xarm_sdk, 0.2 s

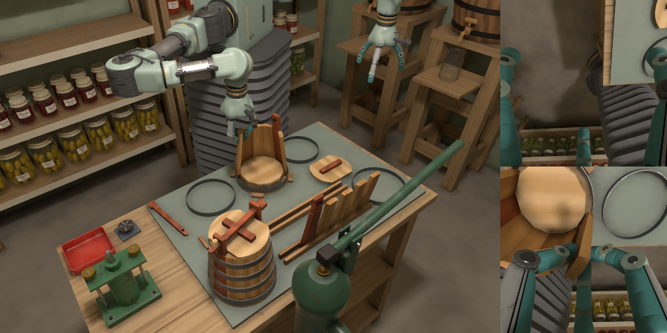R 249 -414 191, -4 0 -100, -83 -56 3, 10, tips 0 -17 146, 9 6 144, -9 6 144. L 544 27 276, 0 0 -100, 0 -100 0, 142, tips 0 82 147, 71 -41 147, -71 -41 147. Base. Camera 742 -1198 856, -38 66 -65, 88 47 -4
right.set_servo_cartesian([249.1, -414.1, 191.2, 178.2, 1.4, -55.9])
right.set_gripper_position(60)
right.move_thumb(0.0, -16.9, 146.2)
right.move_index(9.0, 6.3, 144.1)
right.move_middle(-9.4, 6.0, 143.9)
left.set_servo_cartesian([543.9, 26.7, 276.3, -180.0, 0.1, 0.2])
left.set_gripper_position(850)
left.move_thumb(0.0, 82.0, 146.6)
left.move_index(71.1, -41.0, 146.5)
left.move_middle(-71.1, -41.0, 146.5)
base.move(0.0, 0.0, 0.0)

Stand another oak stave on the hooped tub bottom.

right.set_servo_cartesian([249.2, -413.9, 191.1, 178.2, 1.3, -55.9])
right.set_gripper_position(0)
right.move_thumb(0.0, -3.0, 139.2)
right.move_index(9.0, -2.8, 141.9)
right.move_middle(-9.7, -3.8, 141.0)
left.set_servo_cartesian([544.0, 26.7, 276.2, -180.0, 0.0, 0.2])
